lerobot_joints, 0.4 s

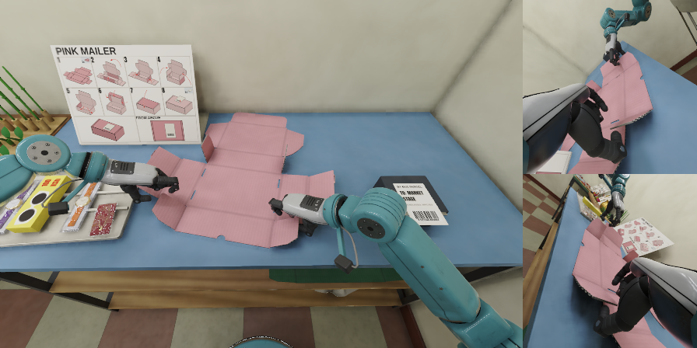R joints 23 27 -31 128 38 -70 -9, 432 -67 29, 16 15 -98, 55 81 21, 29, tips 16 16 107, 16 77 108, 6 43 74. L joints 49 64 -46 103 108 -56 -60, 484 246 63, 10 -19 -98, -23 95 -21, 29, tips 16 -16 107, 16 -77 108, 7 -44 74. Torso joints 214. Base. Head 0 50. Camera 185 0 503, 64 0 -76, 0 -100 0
{"right_j1.pos": 23.1, "right_j2.pos": 27.4, "right_j3.pos": -31.2, "right_j4.pos": 127.9, "right_j5.pos": 38.0, "right_j6.pos": -69.6, "right_j7.pos": -8.9, "right_grip.pos": 30, "right_thumb_x.pos": 15.7, "right_thumb_y.pos": 16.4, "right_thumb_z.pos": 106.7, "right_index_x.pos": 16.2, "right_index_y.pos": 77.2, "right_index_z.pos": 107.6, "right_middle_x.pos": 6.0, "right_middle_y.pos": 43.5, "right_middle_z.pos": 74.3, "left_j1.pos": 49.5, "left_j2.pos": 64.5, "left_j3.pos": -45.7, "left_j4.pos": 103.0, "left_j5.pos": 108.0, "left_j6.pos": -55.9, "left_j7.pos": -59.6, "left_grip.pos": 30, "left_thumb_x.pos": 16.4, "left_thumb_y.pos": -16.3, "left_thumb_z.pos": 106.8, "left_index_x.pos": 16.1, "left_index_y.pos": -77.1, "left_index_z.pos": 107.8, "left_middle_x.pos": 6.5, "left_middle_y.pos": -43.7, "left_middle_z.pos": 74.2, "t1.pos": 214.0, "forward.pos": 0.0, "left.pos": 0.0, "turn_left.pos": 0.0, "pan.pos": 0.0, "tilt.pos": 49.9}

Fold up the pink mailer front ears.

{"right_j1.pos": 22.7, "right_j2.pos": 26.3, "right_j3.pos": -32.5, "right_j4.pos": 127.5, "right_j5.pos": 35.7, "right_j6.pos": -69.2, "right_j7.pos": -8.6, "right_grip.pos": 30, "right_thumb_x.pos": 15.5, "right_thumb_y.pos": 16.5, "right_thumb_z.pos": 106.7, "right_index_x.pos": 16.2, "right_index_y.pos": 76.6, "right_index_z.pos": 107.5, "right_middle_x.pos": 6.0, "right_middle_y.pos": 43.4, "right_middle_z.pos": 74.3, "left_j1.pos": 46.8, "left_j2.pos": 61.2, "left_j3.pos": -47.8, "left_j4.pos": 102.4, "left_j5.pos": 103.8, "left_j6.pos": -52.2, "left_j7.pos": -59.6, "left_grip.pos": 30, "left_thumb_x.pos": 16.2, "left_thumb_y.pos": -16.9, "left_thumb_z.pos": 106.7, "left_index_x.pos": 15.8, "left_index_y.pos": -77.1, "left_index_z.pos": 108.0, "left_middle_x.pos": 6.5, "left_middle_y.pos": -43.7, "left_middle_z.pos": 74.2, "t1.pos": 214.0, "forward.pos": 0.1, "left.pos": -0.1, "turn_left.pos": 0.0, "pan.pos": 0.1, "tilt.pos": 49.9}
